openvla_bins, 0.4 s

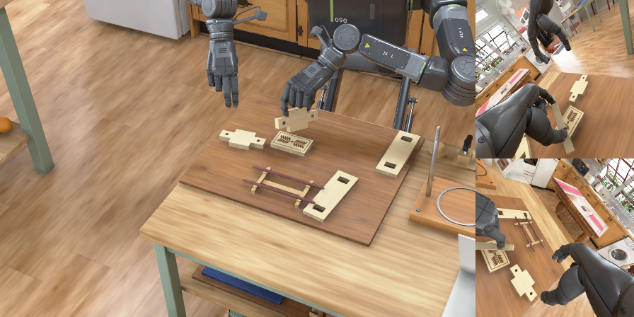R -16 -168 1812, 6 75 66, 2 66 -75, 70, tips 15 4 125, 24 89 126, 7 89 125, -10 40 66, -21 39 60. L 154 -131 1853, -14 80 58, 85 -21 49, 36, tips 15 -11 124, 15 -81 126, 6 -45 66, -10 -42 59, -21 -40 53. Base. Camera 1251, -6 -75 -66

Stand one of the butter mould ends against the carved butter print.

128 128 128 128 128 128 185 128 128 128 128 128 128 128 128 128 128 128 128 128 128 128 145 142 114 160 88 107 57 128 128 128 128 128 128 128 128 128 128 128 128 128 127 127 128 128 128
